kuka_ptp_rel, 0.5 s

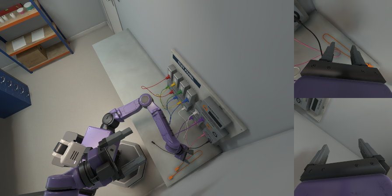R joints 157 1 104 31 89 82 -148, 406 62 784, 71 69 -16, -43 60 68, 94. L joints 105 43 76 98 55 67 29, 645 139 122, 60 -16 -78, -26 -97 -1, 50. Torso joints 688. Base. Camera 510 17 1235, -21 41 -89, 97 23 -12

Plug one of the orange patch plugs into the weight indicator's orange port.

R: PTP_REL {A1 0.03, A2 -0.11, A3 0.00, A4 -0.14, A5 0.00, A6 0.02, A7 -0.05}
L: PTP_REL {A1 -6.69, A2 2.39, A3 5.68, A4 -1.73, A5 24.13, A6 -7.25, A7 -43.56}
